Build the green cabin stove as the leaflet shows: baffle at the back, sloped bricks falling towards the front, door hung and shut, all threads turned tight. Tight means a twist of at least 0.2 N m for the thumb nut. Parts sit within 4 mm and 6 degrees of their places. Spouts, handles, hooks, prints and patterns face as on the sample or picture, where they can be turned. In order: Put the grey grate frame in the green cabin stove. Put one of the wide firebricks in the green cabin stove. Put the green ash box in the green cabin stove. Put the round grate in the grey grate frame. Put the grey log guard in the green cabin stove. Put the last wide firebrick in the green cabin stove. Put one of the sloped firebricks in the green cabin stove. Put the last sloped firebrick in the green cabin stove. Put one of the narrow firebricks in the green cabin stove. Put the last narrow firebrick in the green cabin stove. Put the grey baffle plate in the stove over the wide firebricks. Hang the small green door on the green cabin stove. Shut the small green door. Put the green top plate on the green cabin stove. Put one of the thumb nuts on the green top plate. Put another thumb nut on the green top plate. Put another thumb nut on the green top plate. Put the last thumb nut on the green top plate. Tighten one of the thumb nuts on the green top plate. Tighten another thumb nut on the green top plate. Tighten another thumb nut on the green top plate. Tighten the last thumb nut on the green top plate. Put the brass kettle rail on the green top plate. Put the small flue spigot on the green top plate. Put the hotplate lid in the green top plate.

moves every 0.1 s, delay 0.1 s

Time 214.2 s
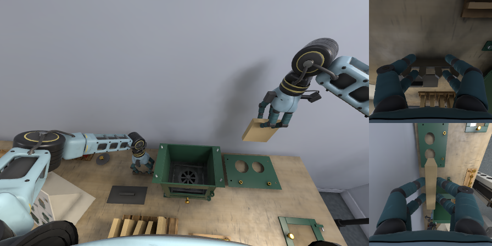C550 R575593322500600500495500400014t519486631i519516630m481515630r481486630e620556264 L445688315499598479600500495054t518535631i519465631m481468632r481532632e407582285

L500500499m500517497r500483497
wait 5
L500495499
L500488499
L500480499
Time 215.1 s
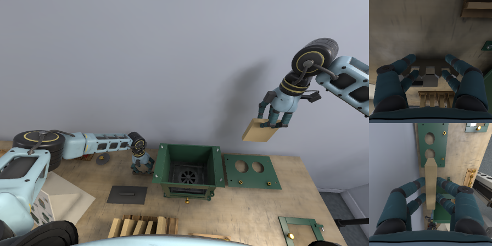C550 R575593322500600500495500400014t519486631i519516630m481515630r481486630e620556264 L445688315499598479600500495054t518535631i519465631m481468632r481531632e407582285

L499472499
L500459499
L500448499
L500439499e482468496
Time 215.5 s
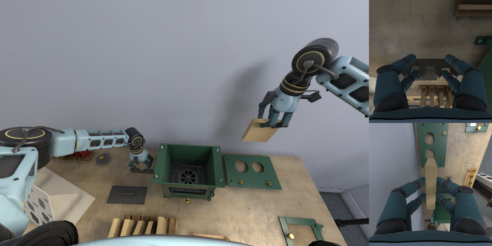C550 R575593322500600500495500400014t519486631i519516630m481515630r481486630e620556264 L445677315499598480600500495054t518535631i519465631m481468632r481531632e403577284

L500434499e482467494
Rt500517492m500474487 L500432499
L500431498
L500431498
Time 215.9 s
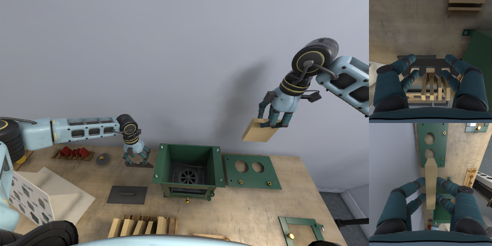C550 R575592322500600500495500400013t519486631i519516631m481515630r481486630e620556264 L445655315499598480600500495054t518535631i519465631m481468632r481531632e396566281

L500431499
Rt500517492i500472485m500473486r500527485 L500431499
L502431498
L508433495
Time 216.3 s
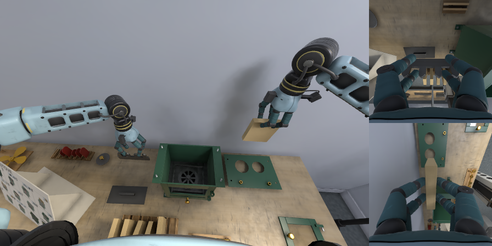C550 R575592322500600500495500400013t519486631i519516631m481515630r481486630e620556264 L445632315499598481600500495054t518535631i519465631m481468632r481531632e391558276

Rt500518492i500471485m500473485r500528484 L518438491e503479503
Rm500472485 L533453485e511482512
L548470480e521486522
L558486476
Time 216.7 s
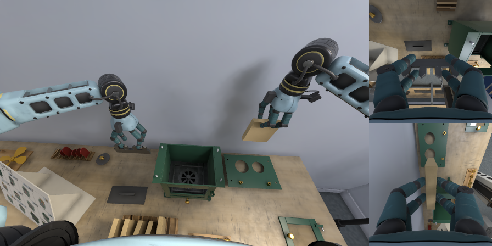C550 R575593323500600500495500400013t519486631i519516631m481515630r481486630e621556264 L450614313499598481600500495054t518535631i519465631m481468632r481531632e391551276

L562494475
L563498474
L563499473
L563498473
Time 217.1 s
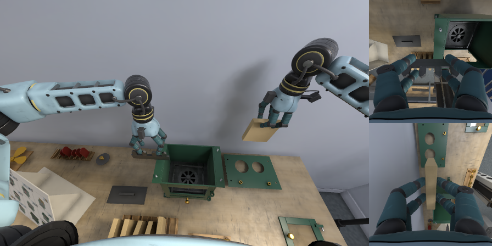C550 R575593322500600500495500400013t519486631i519516631m481515630r481486630e620556264 L473611304498598480600501495054t518535631i519465631m481468632r481531632e401549286

L563498472e552497527
L562499473e552496523
L559500474
L547506479
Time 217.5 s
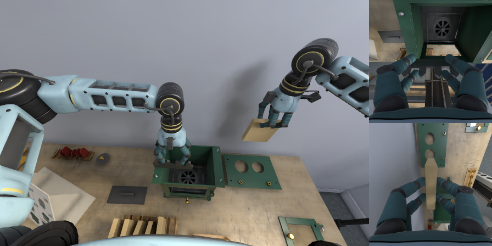C550 R575593322500600500495500400013t519486631i519516631m481515630r481486630e620556264 L495611296498598480600501495054t518535631i519465631m481468632r481531632e418548296

L533511485
L518510491
L507506496
hold
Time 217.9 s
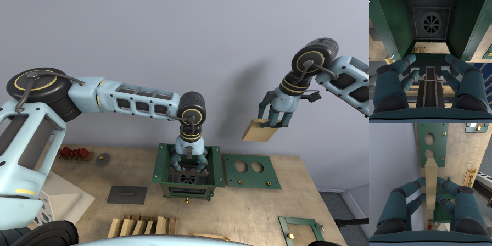C550 R574593322500600500495500400013t519486631i519516631m481515630r481486630e620556264 L506614291498598480600501495054t518535631i519465631m481468632r481531632e430549300

hold
hold
hold
hold
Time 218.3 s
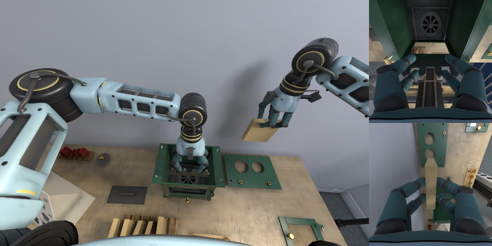C550 R575593322500600500495500400013t519486631i519516631m481515630r481486630e620556264 L506614291499598480600500495054t518535631i519465631m481468632r481531632e431549300

hold
hold
hold
hold
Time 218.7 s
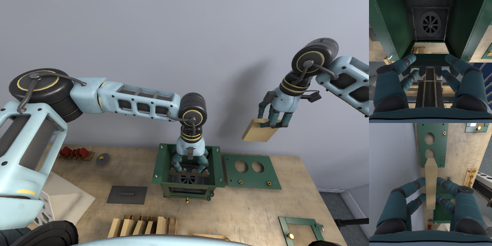C550 R574593322500600500495500400013t519486631i519516631m481515630r481486630e620556264 L506614291499598480600500495054t518535631i519465631m481468632r481531632e431549300

L498499498
hold
hold
hold
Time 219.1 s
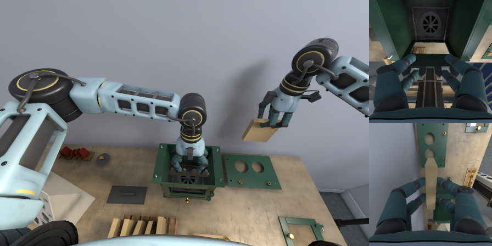C550 R574593322500600500495500400013t519486631i519516631m481515630r481486630e620556264 L506614291499598480600500495054t518535631i519465631m481468632r481531632e431549300

hold
hold
hold
hold
hold
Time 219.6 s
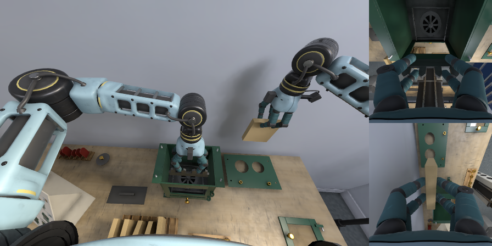C550 R574593322500600500495500400013t519486631i519516631m481515630r481486630e620556264 L506614291499598480600500495054t518535631i519465631m481468632r481531632e431549300

R497499498
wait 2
R498498499
R499498499
hold
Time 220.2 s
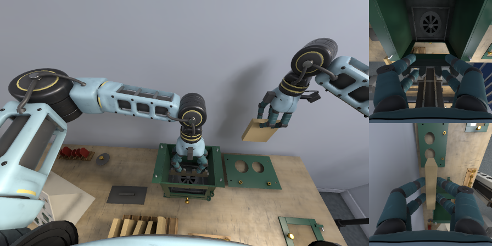C550 R574593322500600500495500400013t519486631i519516631m481515630r481486630e620556264 L506614291499598480600500495054t518535631i519465631m481468632r481531632e431549300

hold
L498514498500500499500
L498530497500500498500
L497546496500500497500
L498553496500500497500
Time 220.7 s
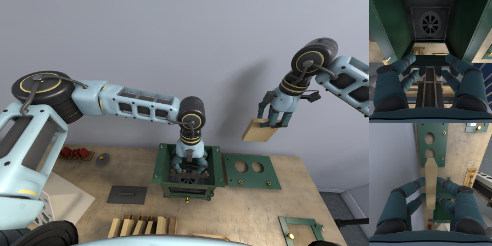C550 R574593322500600500495500400013t519486631i519516631m481515630r481486630e620556264 L506619291500598479600499495054t518535631i519465631m481468632r481531632e430552300

L498557495500500497500
L498558495501500496500
L498557495501500496500
L497554495501500496500e504525497
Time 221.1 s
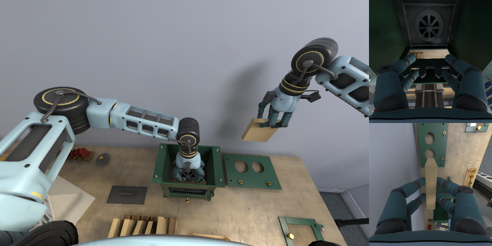C550 R574593322500600500495500400013t519486631i519516631m481515630r481486630e620556264 L506638290503598479600496495054t518535631i519465631m481468632r481531632e431562300

L497545495e504521497
L498534495
L499522494
L499514494
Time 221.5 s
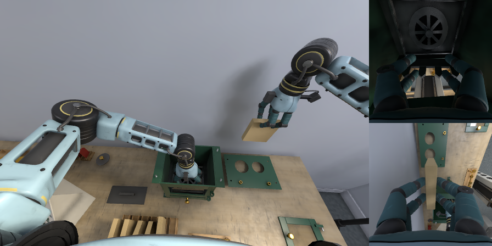C550 R574593322500600500495500400013t519486631i519516631m481515630r481486630e620556264 L506654289506598480600493495054t518535631i519465631m481468632r481531632e432570299

L498507493
L498503493
L498503494
L498505497
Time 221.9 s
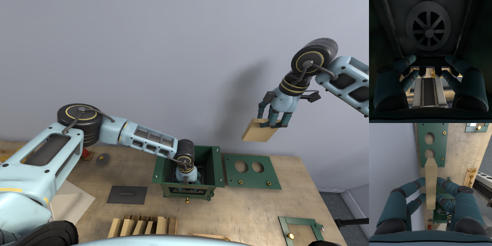C550 R574593322500600500495500400013t519486631i519516631m481515630r481486630e620556264 L505659287506598480600493495054t518535631i519465631m481468632r481531632e433572299

L497505499
L495504500
L495504499500500501500
L497504499500500502500
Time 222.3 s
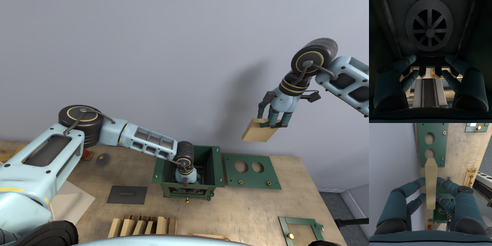C550 R574593322500600500495500400013t519486631i519516631m481515630r481486630e620556264 L505661286506598480600493495054t518535631i519465631m481468632r481531632e433573299

L499505499500500504500
L501505500500500505500
L502506499501500504500
L502505500501500503500
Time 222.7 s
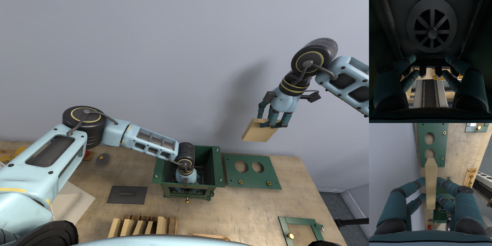C550 R574593322500600500495500400013t519486631i519516631m481515630r481486630e620556264 L504663286503598480600496495054t518535631i519465631m481469632r481532632e435574299

L501503499
hold
hold
hold
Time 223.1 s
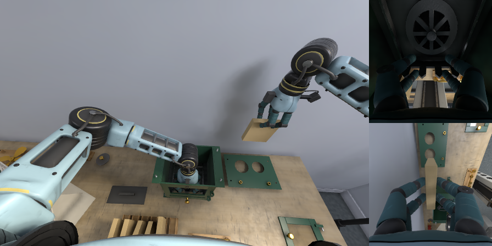C550 R574593323500600500495500400013t519486631i519516631m481515630r481486630e620556264 L505665287500598481600499495054t518535631i519465631m481469632r481532632e438575299

L499502499m500508499r500491499
L499501499m500501500r500501500
L499495499t500502500i500498500m500498500r500502500
L499487500t500501500i500499500
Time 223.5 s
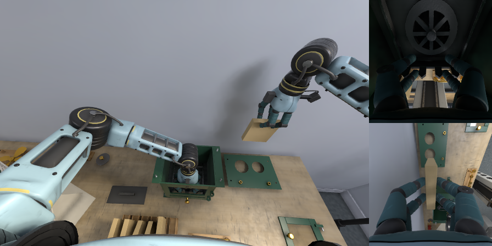C550 R574593323500600500495500400013t519486631i519516631m481515630r481486630e620556264 L505665287500598480600499495054t518535631i519465631m481468632r481533632e438575299

L499477502
L499467504t500499500i500501500
L499454505m500496499r500503499
L500442506m500497499r500502499
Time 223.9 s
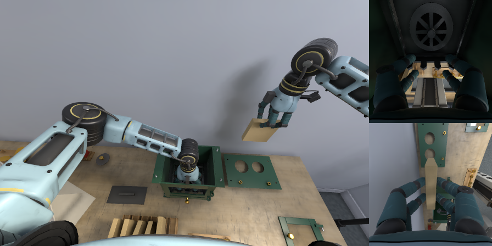C550 R574593322500600500495500400013t519486631i519516631m481515630r481486630e620556264 L505656288500598481600499495056t518536631i519464631m481467632r481534632e436571299

L500432505
L497426505500498500500
L485432514501489501500
L470442525502479502500e464467492
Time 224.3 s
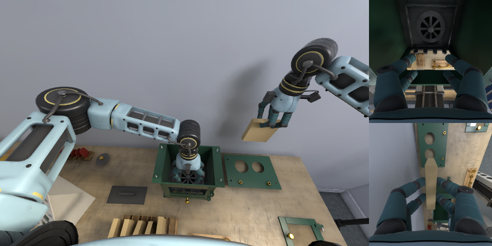C550 R574593322500600500495500400013t519486631i519516631m481515630r481486630e620556264 L505637290500598481600499496055t518536631i519465631m481464631r481536631e432561300

Re498500502 L456458537503468502500e452474485
L448471544503462502500e448480480
L443480548504458503500
L442482548504457503500
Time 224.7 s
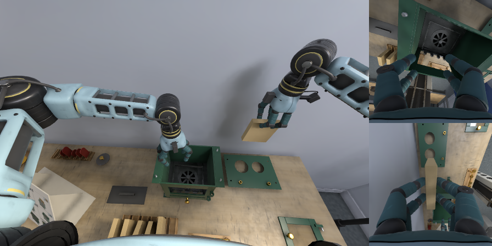C550 R574593323500600500495500400013t519486631i519516631m481515630r481486630e620556264 L491620303505599486594500534055t518536631i519465631m481464631r481536631e417551296

L441482546504457504500
L439482542504456504500
L436481537504456505500
L434481531504457505500
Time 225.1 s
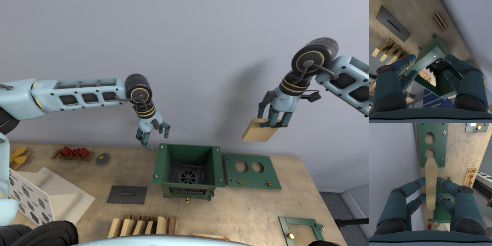C550 R574592322500600500495500400013t519486631i519516631m481515630r481486630e620556264 L474614317506600492570501571055t518536631i519465631m481464631r481536631e402548287

L434481524503458505500
L436482518503461505500e476495473
L445485513502467505500
L458488509501475504500
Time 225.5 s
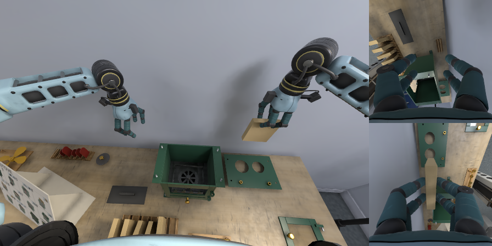C550 R574592322500600500495500400013t519486631i519516631m481515630r481486630e620556264 L451608327504600499527500596055t518536631i519465631m481464631r481536631e392547277

L475492505500485503500
L488496501
hold
hold
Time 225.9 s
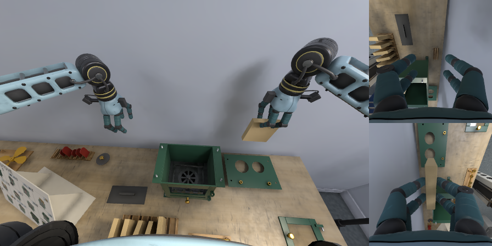C550 R574592323500600500495500400013t519486631i519516631m481515630r481486630e620556264 L441605329500600500505500600055t518536631i519465631m481464631r481536631e389546272

hold
L500500499
hold
R491499497501500500500
R476499494503500500500
R458499491504500500500
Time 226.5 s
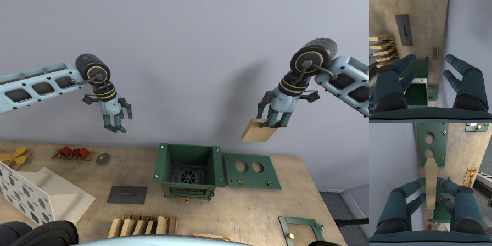C550 R573593322500600501495501400013t519486631i519516631m481515630r481486630e620556264 L440605329500600500505500600055t518536631i519465631m481464631r481536631e388546272

R445500489506500500500
R438501488506500500500
R435502488507500500500
R435502487507500500500
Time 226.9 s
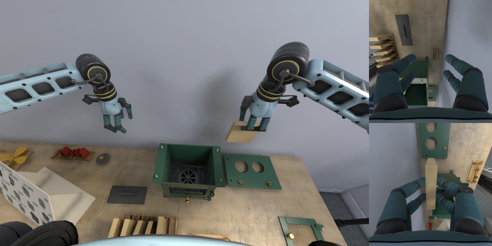C550 R557593320501600506495506400013t519486631i519516631m481515630r481486630e616557271 L440605329500600500505500600055t518536631i519465631m481464631r481536631e389546272

R435503487507500500500
R436505487507500500500e461498533
R436506487507500500500e457496532
R436506487507500501500
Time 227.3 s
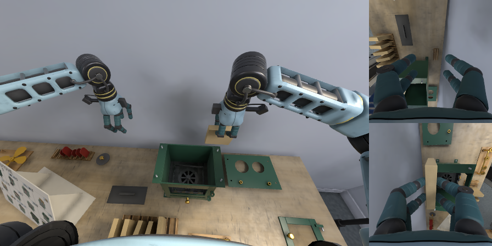C550 R532595315502599516495516401013t519486631i519516631m481515630r481486630e604557282 L440605329500600500505500600055t518536631i519465631m481464631r481536631e389546272

R435506487507499501500
R436505487507499501500
R437506487507500500500
R446508489506500500500
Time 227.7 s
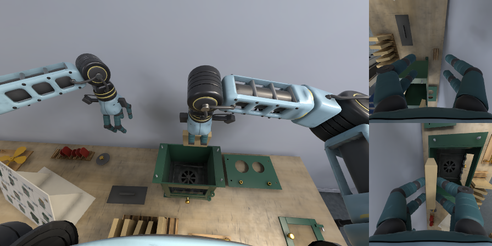C550 R510597311502597524496524403013t519486631i519516631m481515630r481486630e587556292 L440605329500600500505500600055t518536631i519465631m481464631r481536631e389546272

R460514491505500500500
R477514494
R490509497
hold
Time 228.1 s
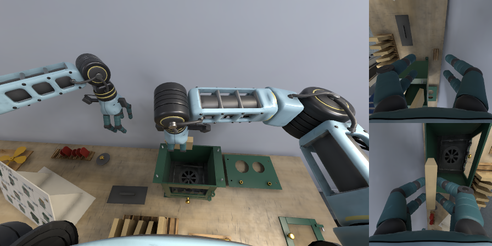C550 R497601308502596529496529404013t519486631i519516631m481515630r481486630e572556296 L441605329500600500505500600055t518536631i519465631m481464631r481536631e390546272

hold
hold
hold
hold
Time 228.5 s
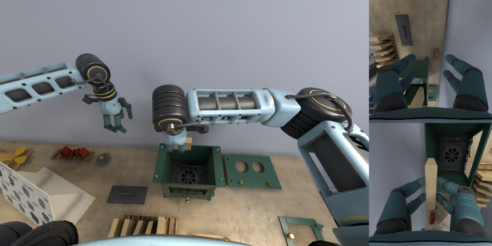C550 R496601308502596529496529404013t519486631i519516631m481515630r481486630e571557296 L440605329500600500505500600055t518536631i519465631m481464631r481536631e389546272

hold
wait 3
R502500499
R503500499
hold
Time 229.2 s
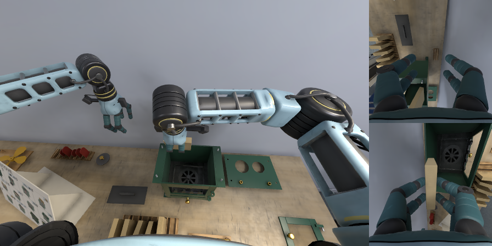C550 R496602309502596529496529404013t519486631i519516631m481515630r481486630e571557296 L440605329500600500505500600055t518536631i519465631m481464631r481536631e389546272

R503499498
hold
hold
hold
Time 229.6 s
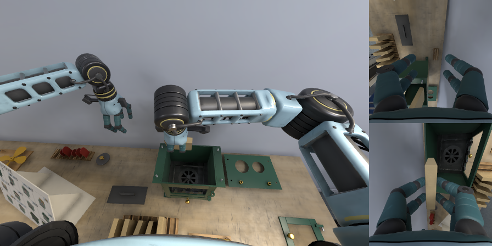C550 R497602309502596529496529404013t519486631i519516631m481515630r481486630e572557296 L440605329500600500505500600055t518536631i519465631m481464631r481536631e389546272

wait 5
L503498499
hold
hold
L502499498
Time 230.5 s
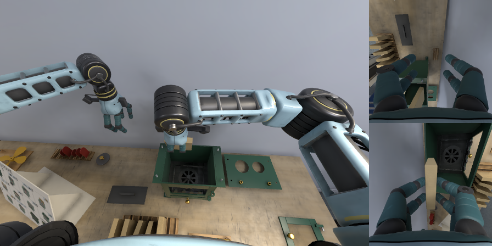C550 R497602309502596529496529404013t519486631i519516631m481515630r481486630e572557296 L441604329500600500505500600055t518536631i519465631m481464631r481536631e389546273

hold
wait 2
R500511500501500500500
R499522502501499500500
R498531502
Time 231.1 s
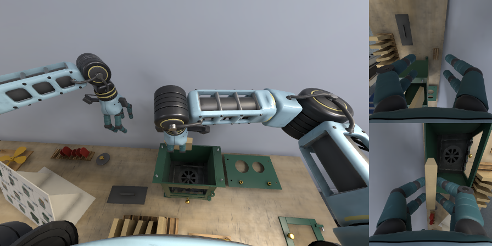C550 R496603309502596529496529404013t519486631i519516631m481515630r481486630e572557296 L441604329500600500505500600055t518536631i519465631m481464631r481536631e389546273

R497533501501499500500
R497535500
R498537500
R499541500
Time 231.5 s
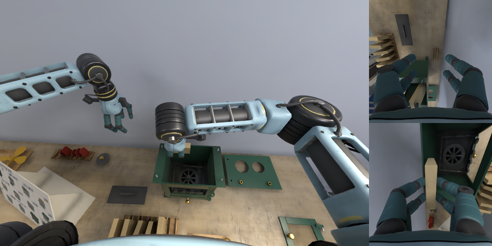C550 R495614310502595530497530405013t519486631i519516631m481515630r481486630e571562295 L441604329500600500505500600055t518536631i519465631m481464631r481536631e389546273

R501544499
R501546499
R501545499
R501538500
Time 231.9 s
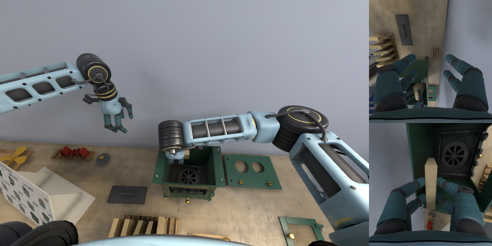C550 R495627310502595530497530405013t519486631i519516631m481515630r481486630e570569294 L441604329500600500505500600055t518536631i519465631m481464631r481536631e389546273

R501530500 L501499499
R501523501
R501518501
R501514501
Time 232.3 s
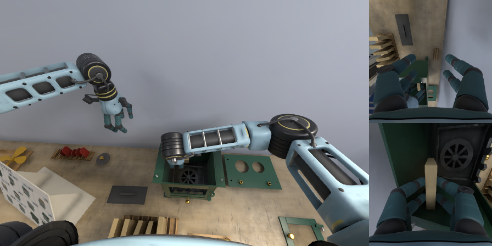C550 R495641311502595530497530405013t519486631i519516631m481515630r481486630e569575293 L441604329500600500505500600055t518536631i519465631m481464631r481536631e389546273

R501511500
R501509499
R501509499
R501509499
